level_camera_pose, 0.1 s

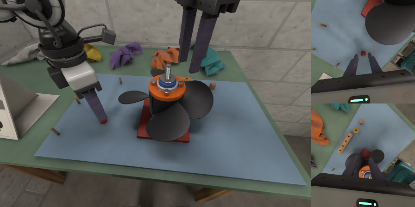R 85 172 300, 0 100 -1, 37 0 -93, 46. L -168 293 232, 0 100 0, 63 0 -78, 39. Base. Head 0 48. Camera 355, 0 74 67, 100 0 0
R521543325500600499537500407046 L458573308500600500563500422039 B500500500 E500500

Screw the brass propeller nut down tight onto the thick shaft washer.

R529550334500600499520500402046
